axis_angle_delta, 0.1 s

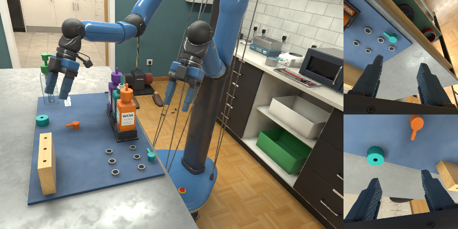R 699 66 144, 40 23 -89, -41 91 5, 64. L 413 372 195, 38 18 -91, -42 91 0, 56. Base. Camera 830 881 532, -54 -68 -50, -82 57 12

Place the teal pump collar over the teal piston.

right position: 3.3 -2.9 -2.6; rotation: -0.35 -0.27 -0.90 5.0
left position: 0.0 0.0 0.0
base: 0.0 0.0 0.0
